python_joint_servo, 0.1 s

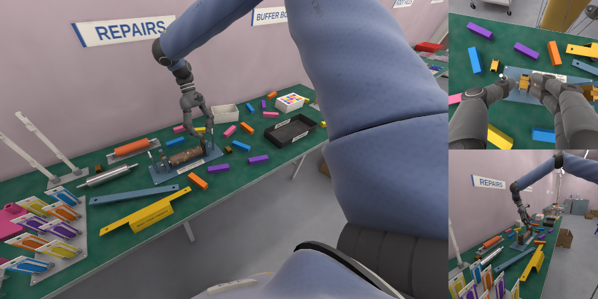R joints 121 14 -138 90 -73 54 42, 716 -157 891, -49 -10 -87, -26 96 3, 27, tips 0 -26 177, 15 24 178, -15 24 178. Torso joints 551. Base. Camera 133 -33 1369, 66 -26 -71, -36 -93 0
arm.servo_j([2.115, 0.242, -2.415, 1.576, -1.282, 0.948, 0.732])
arm.gripper.move(0.027)
arm.move_thumb(0.000, -0.026, 0.177)
arm.move_index(0.015, 0.024, 0.178)
arm.move_middle(-0.015, 0.024, 0.178)
torso.move(0.551)
base.move(0.000, 0.000, 0.000)

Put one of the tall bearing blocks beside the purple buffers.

arm.servo_j([2.110, 0.243, -2.413, 1.575, -1.279, 0.944, 0.736])
arm.move_thumb(0.000, -0.025, 0.177)
